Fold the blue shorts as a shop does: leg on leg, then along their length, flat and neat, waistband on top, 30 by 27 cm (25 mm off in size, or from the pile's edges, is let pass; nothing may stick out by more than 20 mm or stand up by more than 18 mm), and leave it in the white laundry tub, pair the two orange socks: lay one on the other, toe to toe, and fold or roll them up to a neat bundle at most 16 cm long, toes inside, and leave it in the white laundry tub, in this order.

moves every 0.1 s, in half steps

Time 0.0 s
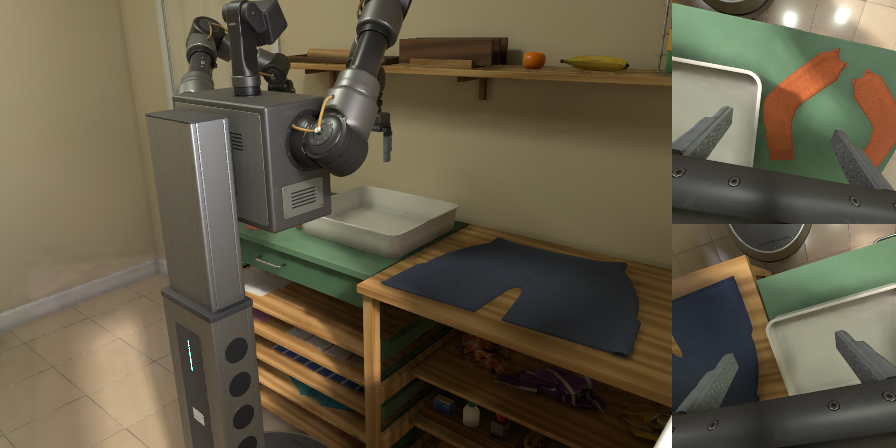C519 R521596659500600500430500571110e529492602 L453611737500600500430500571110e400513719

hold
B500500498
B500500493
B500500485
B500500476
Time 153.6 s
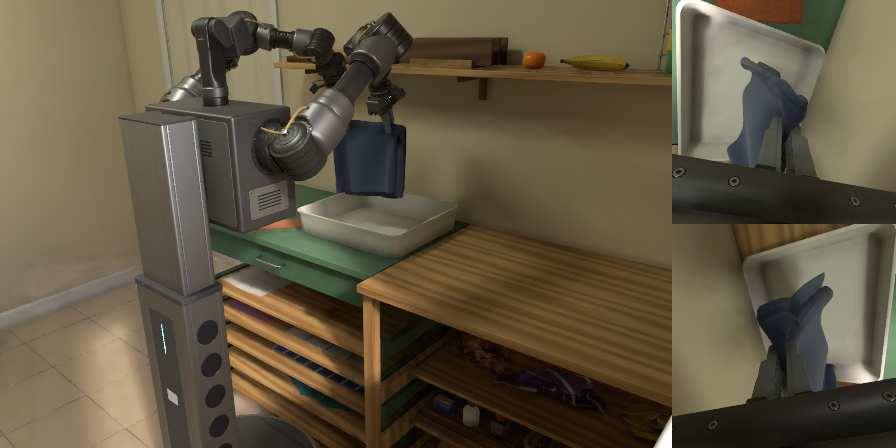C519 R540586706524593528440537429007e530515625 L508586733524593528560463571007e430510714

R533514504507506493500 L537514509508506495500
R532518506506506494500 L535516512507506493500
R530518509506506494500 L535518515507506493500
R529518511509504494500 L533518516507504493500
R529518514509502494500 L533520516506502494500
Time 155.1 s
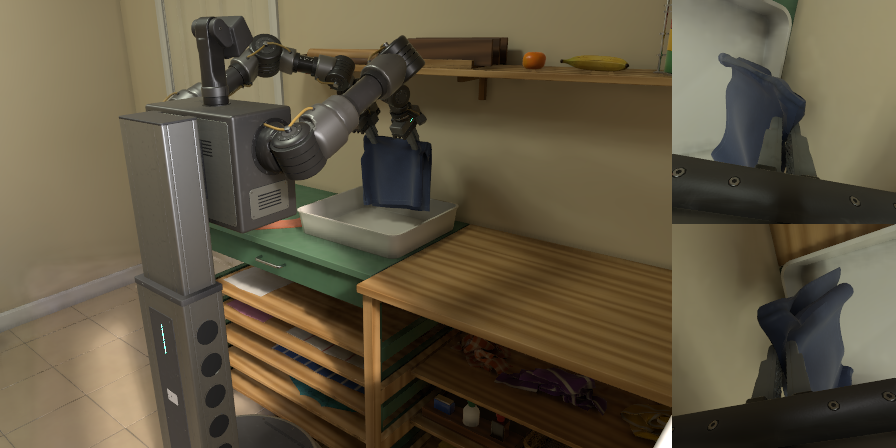C519 R562602717538583541443555439007e538529629 L531602746538583540557445561007e445527714

R518520521506502494500 L518520521505500496500e512532507
R518518521505502496500 L516520520505500496500
R516516520505500496500 L517516518505500496500
R514516516505500496500 L514514516505500496500
R512514515505500496500 L512514515
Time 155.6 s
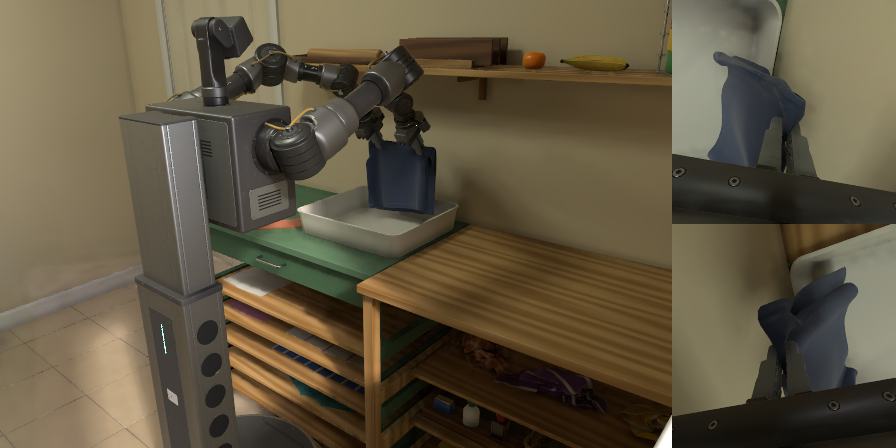C519 R566607722540581543445559441007e538534633 L535607750540581543555441559007e448534715

R510512514 L510512514504500498500
R509512513502500497500 L509512513504500498500
R508510510 L507510511504500498500
R507506507504500498500e508518503 L506508509
Re510514499
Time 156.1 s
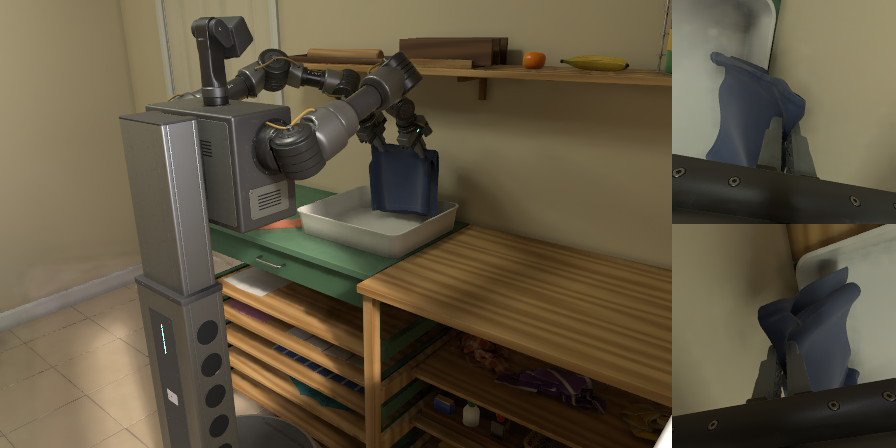C519 R569610725542579545446561442007e538538635 L538610754542579545554439558007e450538715

L501500498501500498500
L499498497
hold
hold
hold
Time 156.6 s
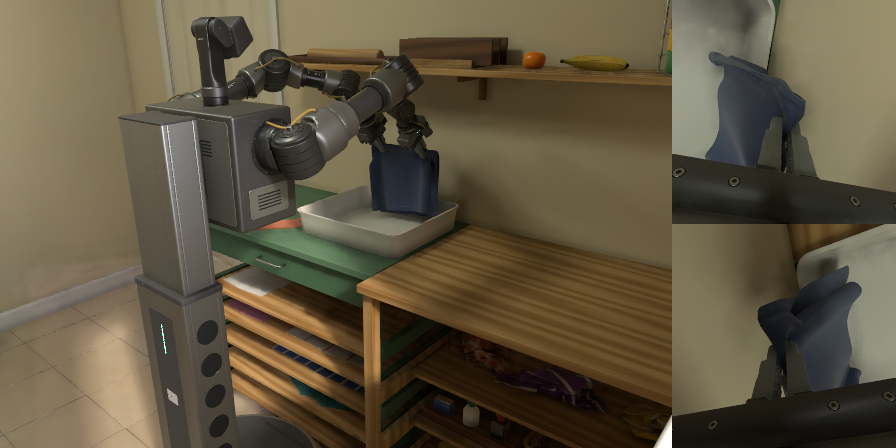C519 R569610725542579545446562443007e538539634 L538610754542579545553438558007e450538715

R500498500 L500498500
hold
hold
hold
hold
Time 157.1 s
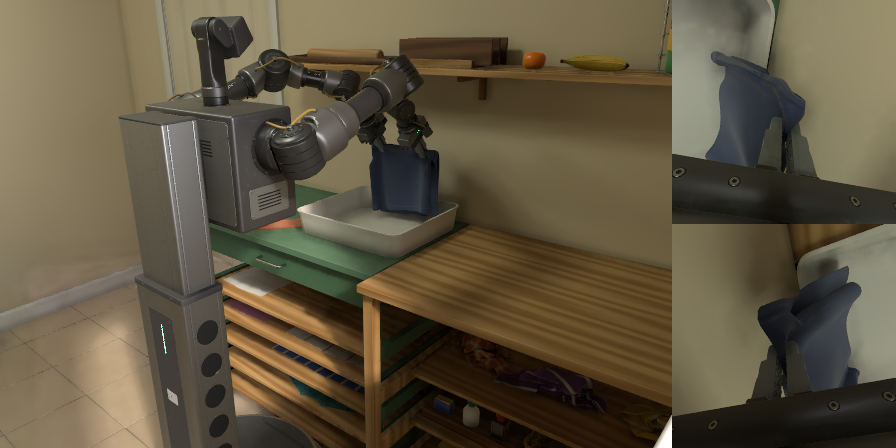C519 R569610725542579545446562443007e538539634 L538610754542579545553438558007e450538715

hold
hold
hold
hold
hold
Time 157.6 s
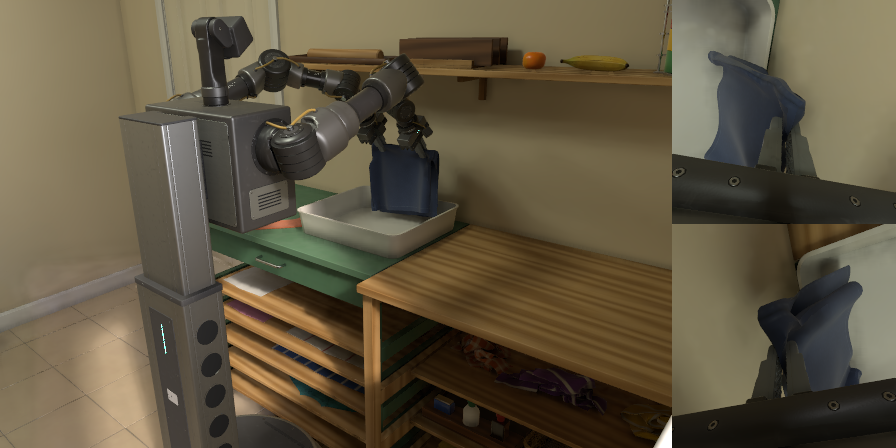C519 R569610725542579545446562443007e538539634 L538610754542579545553438558007e450538715

hold
hold
hold
R498504499 L498504499
R498510496 L497510498
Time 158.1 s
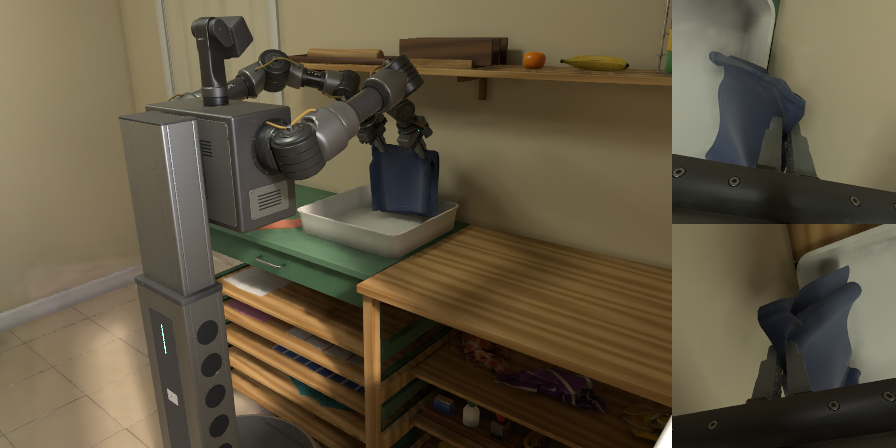C519 R569611725542579545446562443007e538539634 L538611754542579545553438558007e450538715

R494514494 L494514494e497514512
R494514494 L493514493e495516516
R491512492500500500500 L491514492e493514515
R489512488 L490512489e493508512
R486510484 L488510485
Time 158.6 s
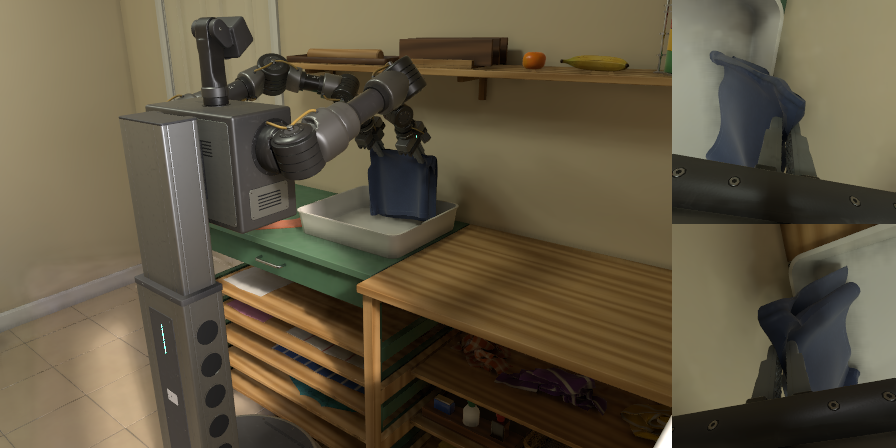C519 R567615723542579545446562443007e540540634 L536615752542579545553438558007e449541718

R486510484 L485510483
R485510483 L483510482
R485510483 L485510483
R483512482 L485512483
R485512483 L485512483
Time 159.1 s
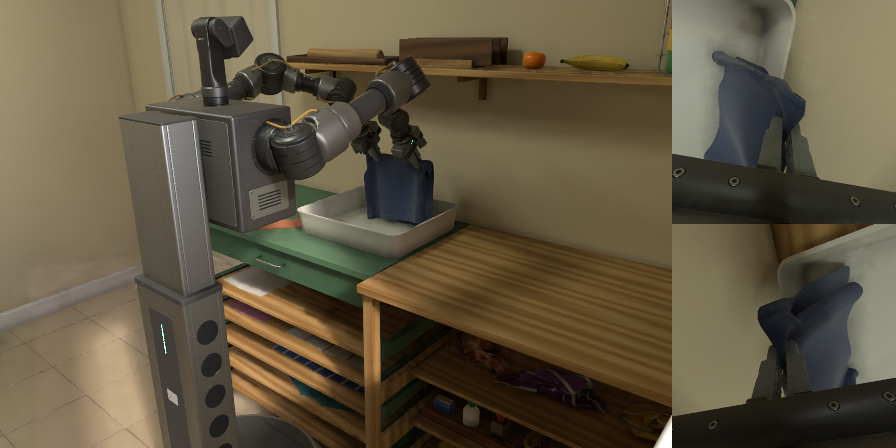C519 R563618719542579545446562443007e542540631 L533618748542579545553438558007e447541721

R485512483 L483512482
R485512483 L483512482
R483514482 L483514482
R486514482 L485514483
R486514482 L485514483
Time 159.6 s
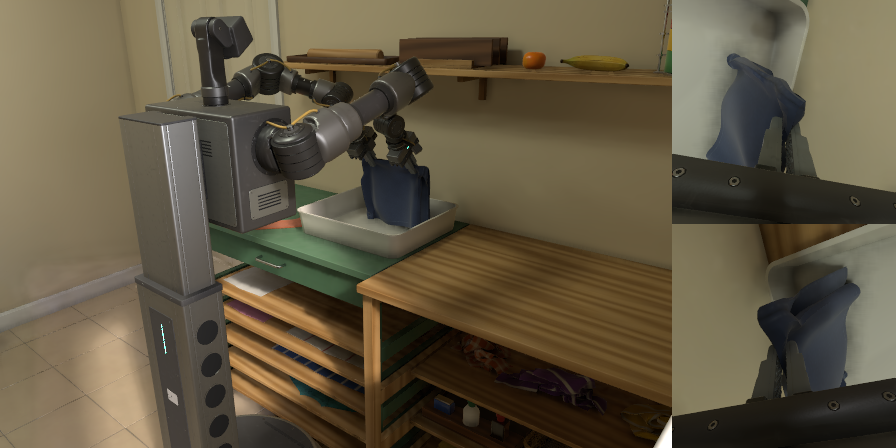C519 R560621715542579545446562443007e544541630 L529621744542579545553438558007e445541723

R485514483 L486514484499500502500
R485514483 L486514484
R486514484499500502500 L485514486
R488512485 L485514486
R487512487 L485514486
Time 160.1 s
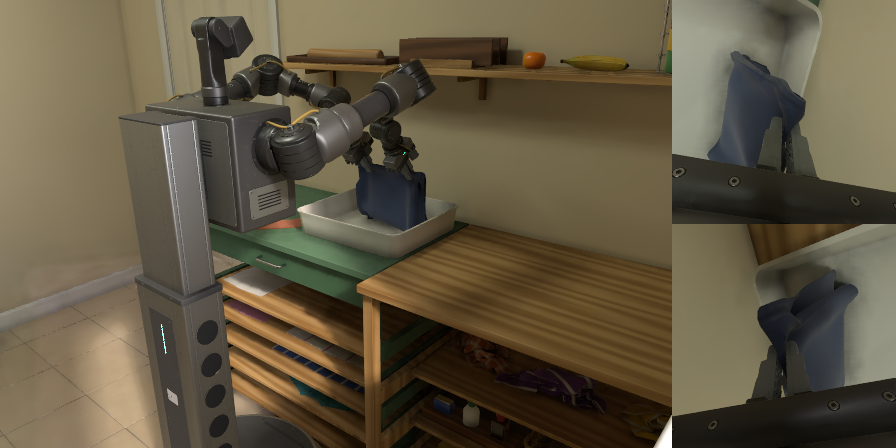C519 R557625711541579545446561442007e545542628 L526625740542579545554439558007e444542724

R487512487e499500502 L487514487499500502500
R487512487500500500500e499500502 L487512487
R489510488e499498502 L489512488
R491510487499500502500 L490510486
R490510489 L490510489
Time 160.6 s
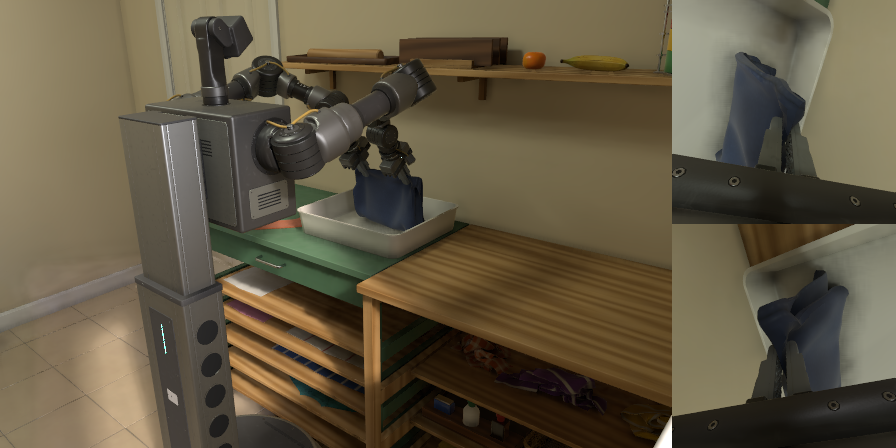C519 R553628708541580544445560442007e545542628 L523628737541580544554440558007e444543725

R492510490 L492510490499500502500
R494506494
hold
hold
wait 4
R494500494 L494502494
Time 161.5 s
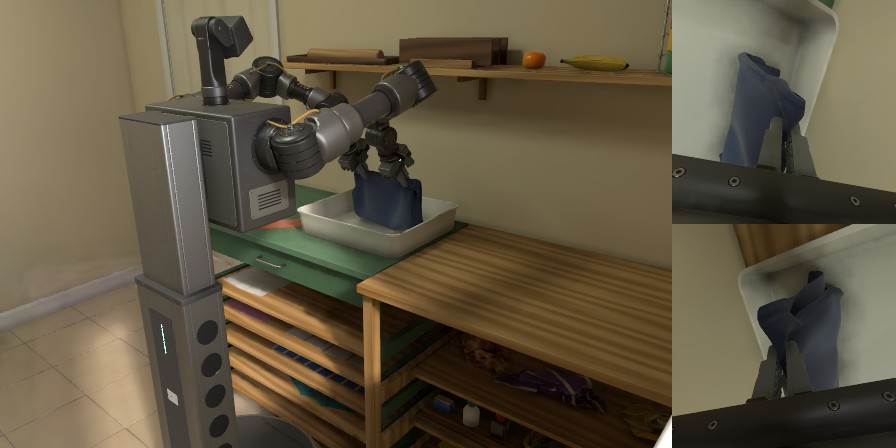C519 R553629707541580544445560442007e546543628 L522629736540580544555440559007e444543725

R490504489 L489504488e498494499
R486506484 L485506483e496492500
R485508483498500499500 L485506483
R483510482497500501500 L483510482
R483510482 L483512482499500502500
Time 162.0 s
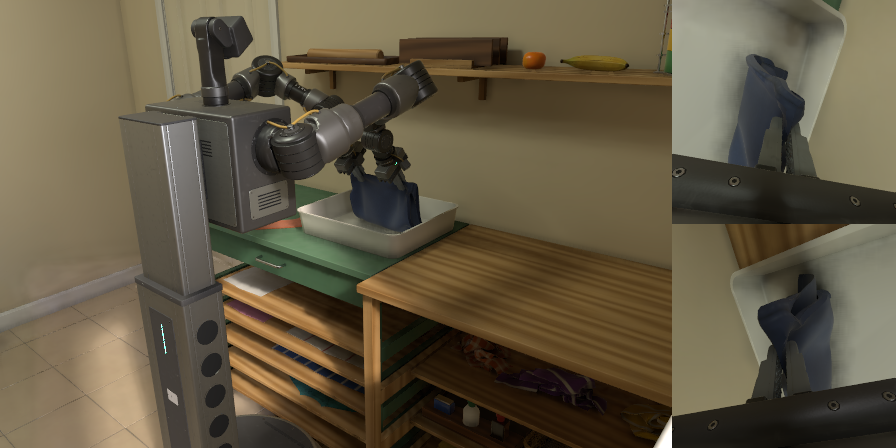C519 R549631704540581543445559441007e546543628 L518631732540580544555440559007e444543725

R484514480499500502500 L483514482496500502500
R482516479499500502500 L484516480
R482518479498500503500 L481518481496500502500
R481518481495502504500 L481520481498500503500
R483520482495502504500 L483520482497500505500
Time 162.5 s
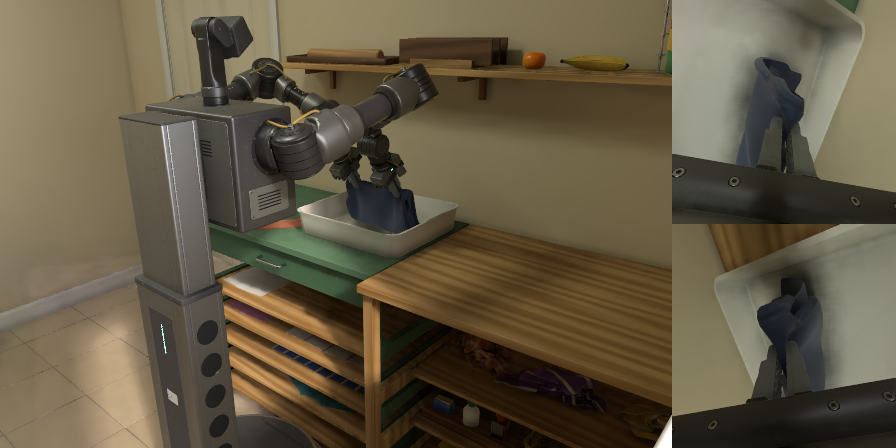C519 R545636699538583541443556440007e547544628 L514636728538582541556443560007e443544726

R483520482495500504500 L483520482495500504500
R486522482 L483520482495500504500
R485522483496500502500 L485522483495500504500
R486522484495500504500 L486522484
R485520486495500504500e497504505 L486520484497500505500
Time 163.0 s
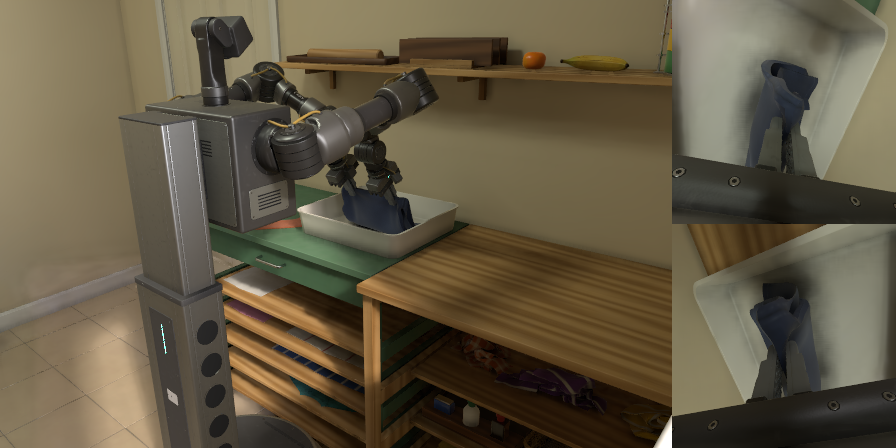C519 R541641695536585538442552438007e547547628 L510641724536585538558448562007e444547726

R488518485497500505500 L487520487497500505500e504504498
R489518488498500503500 L489518488495500504500e504504498
R490516489496500502500 L490518489
R492514490496500502500 L492514490496500502500
R494508494 L494508494
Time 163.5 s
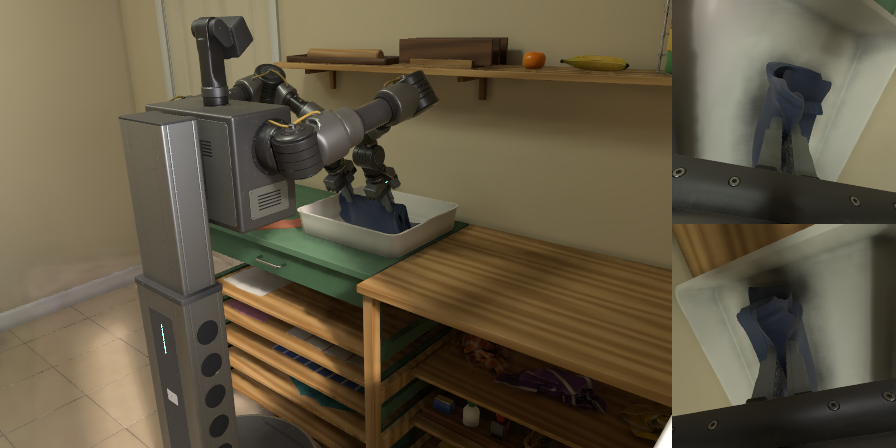C519 R539645692533587536441549436007e547549629 L508646721533587536559451564007e445549726

hold
hold
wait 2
R498504496499500502500 L497504498499500502500
R494508494498500503500 L494508494
R492512490496500502500 L492512490498500503500
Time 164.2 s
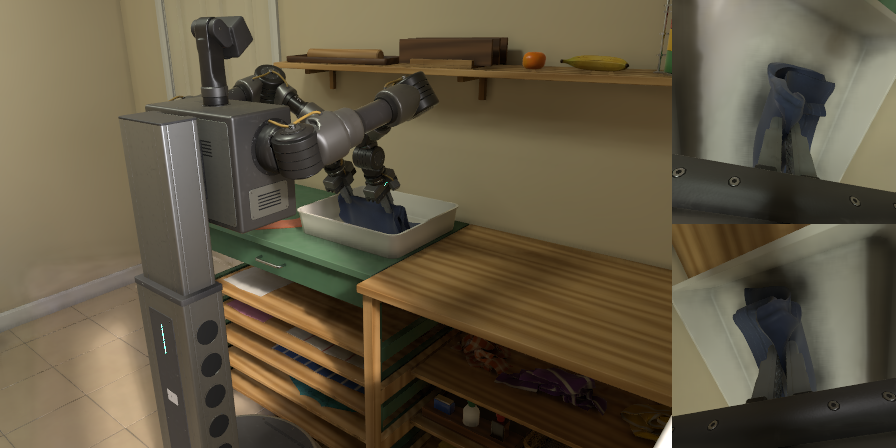C519 R538647692532588535440548436007e547550629 L507647721532588535560452565007e445550726

R490514489496500502500 L490514489495502504500
R489516488495500504500 L489516488495500504500
R487518487494502506500 L487518487495500504500
R487520487494502506500 L486520484494500506500
R488522485494500506500 L486522484493500507500
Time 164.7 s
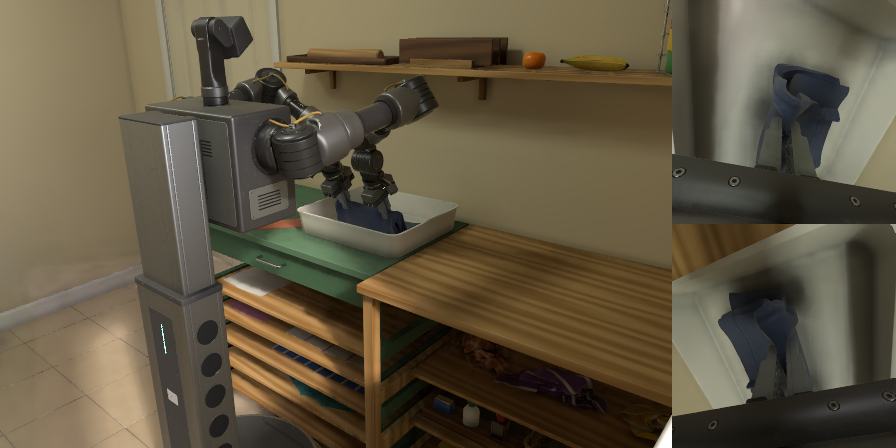C519 R535651689529590531438543434007e547552630 L504651718529590531561457566007e445552726

R488522485494500506500 L487522487493500507500
R488522485493500507500 L487524487494500506500
R487524487493500507500 L487524487493500507500
R487526487493500507500 L488526485491500506500
R487526487493500507500 L490524486491500506500
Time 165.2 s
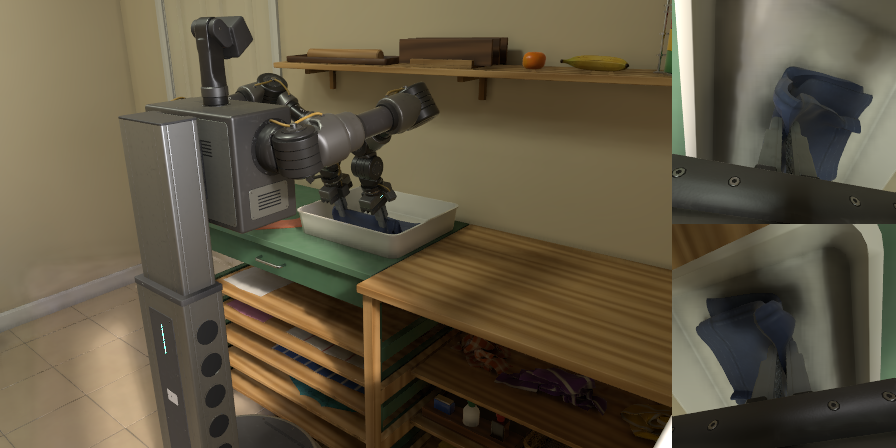C519 R533656686525593526436536432007e548556630 L502656715524593526564464568007e445557727

R489524488490500508500 L489526488491500506500
R489524488490500508500 L489526488492500509500
R489524488493500507500e496510507 L489524488492500509500
R490524489493500507500e497510505 L490522489493500507500
R492522490493500507500 L492522490492500505500e504508498
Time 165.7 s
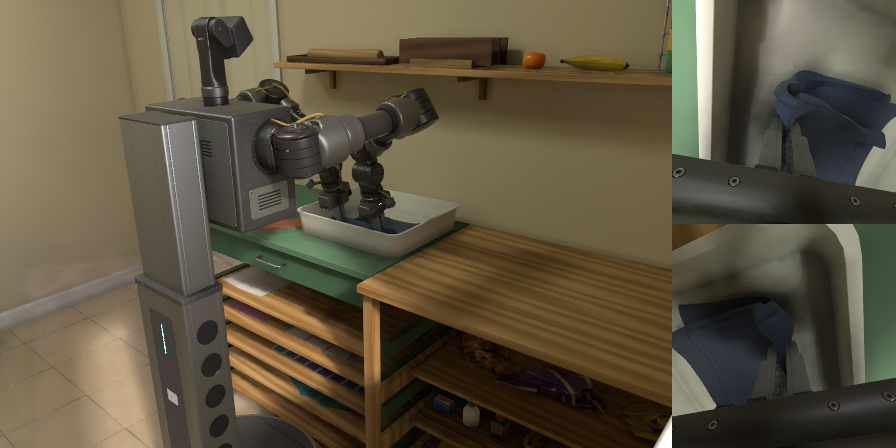C519 R530663683519596520434528430007e548560631 L499662712518596520565473571007e446561727

R492520490493500507500 L492522490492500505500e504510498
R494518491494500506500 L493518493494502506500e504510498
R495518492494500506500 L493516493494502506500e503518499
R494514494495500504500 L496514495494500506500e499510502
R497508498496500502500 Le499510502
